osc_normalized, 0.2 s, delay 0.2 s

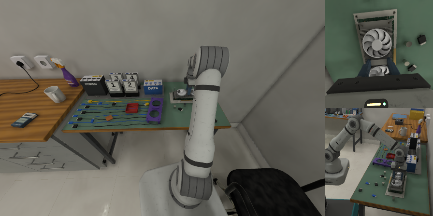R 616 -230 67, 0 0 -100, -98 21 0, 46. Camera 2 131 590, 67 -17 -72, -24 -97 0

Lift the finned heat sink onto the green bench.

[0.000, 0.000, 0.084, 0.000, 0.000, 0.000, 0.35]
